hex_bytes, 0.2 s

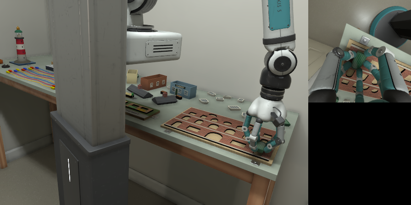R 341 354 644, 0 100 0, -44 0 90, 35, tips 0 -27 146, 31 -10 146, 10 14 147, -19 26 146, -30 -10 146. Base. Camera 1244, 2 35 94, 100 -6 0

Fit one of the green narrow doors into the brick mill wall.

80E80983D800800800DED8007F18068177FE80B80F80C80A7FD80E8067F17F380C800800800
